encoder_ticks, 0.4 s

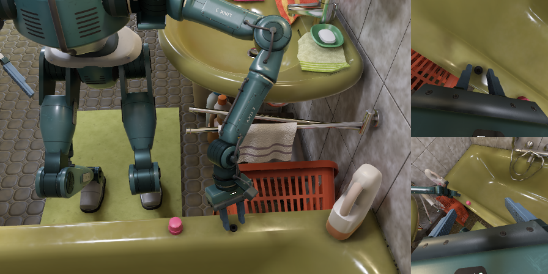R joints 60 35 -34 130 -110 88 32, 424 -59 939, 46 60 -65, 72 -68 -13, 110. L joints 74 65 -116 97 50 -44 -102, 448 403 544, 31 14 -94, 38 -92 -1, 34. Torso joints 206. Camera 1007 282 1444, -69 5 -72, 7 100 1
2734,2448,1658,3522,799,3054,2408,110,2889,2784,727,3146,2617,1542,892,34,206

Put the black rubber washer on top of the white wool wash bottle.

2734,2447,1656,3520,799,3054,2407,110,2855,2754,727,3098,2604,1575,905,34,206
